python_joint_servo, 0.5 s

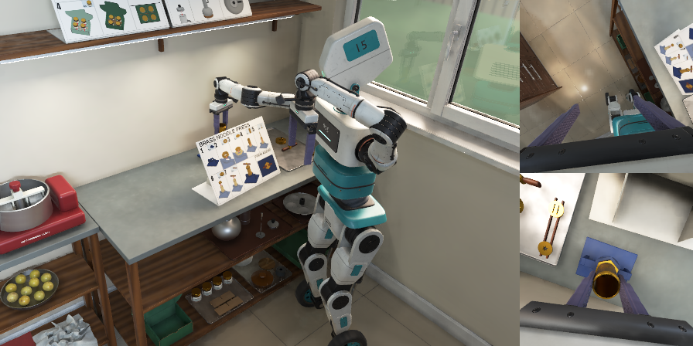R joints 96 15 101 70 -99 -81 151, 400 -633 147, 1 0 -100, 82 58 1, 51. L joints 151 38 -111 104 140 -100 61, 333 167 452, 0 0 -100, 0 -100 0, 128. Torso joints 400. Base. Camera 956 1436 1222, -30 -80 -52, -94 33 5
right.servo_j([1.672, 0.264, 1.754, 1.214, -1.727, -1.409, 2.643])
right.gripper.move(0.051)
left.servo_j([2.639, 0.664, -1.929, 1.807, 2.436, -1.737, 1.064])
left.gripper.move(0.128)
torso.move(0.400)
base.move(0.000, 0.000, 0.000)

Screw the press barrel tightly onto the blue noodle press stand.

right.servo_j([1.670, 0.266, 1.758, 1.200, -1.738, -1.410, 2.591])
right.gripper.move(0.063)
left.servo_j([2.640, 0.663, -1.928, 1.805, 2.437, -1.738, 1.063])
